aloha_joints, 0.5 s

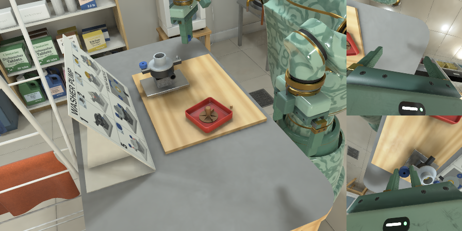R joints 138 37 -107 110 -94 104 -100, 452 -147 178, -1 0 -100, 70 72 -1, 27. L joints 154 77 -120 122 155 -127 89, 392 365 168, 0 0 -100, 0 100 0, 110. Torso joints 228. Base. Camera 737 750 658, -16 -74 -66, -94 31 -11
[2.685, 1.345, -2.091, 2.131, 2.697, -2.211, 1.554, 1.00, 2.414, 0.639, -1.867, 1.919, -1.640, 1.816, -1.751, 0.24, 0.228, 0.000, 0.000, 0.000]

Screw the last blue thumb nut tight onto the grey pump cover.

[2.687, 1.345, -2.091, 2.131, 2.700, -2.214, 1.556, 1.00, 2.342, 0.574, -1.938, 1.733, -1.669, 1.757, -2.612, 0.00, 0.228, 0.000, 0.000, 0.000]
